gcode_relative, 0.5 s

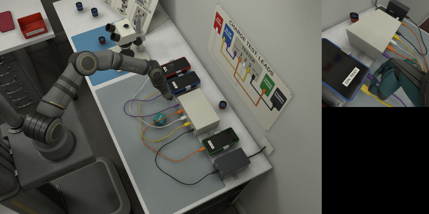R 597 112 40, 28 43 -86, -1 -90 -44, 0, tips 14 30 91, 15 47 93, 6 38 53. Base. Camera 219 -595 1300, 22 45 -87, 90 -43 0

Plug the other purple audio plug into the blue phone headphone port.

G91 G1 X-3.0 Y0.1 Z10.7 A0.0 B0.0 C0.0 S9.8
M100 (thumb) 1.0 -5.9 0.1
M100 (index) -1.2 8.0 -1.7
M100 (middle) 0.0 0.8 4.6
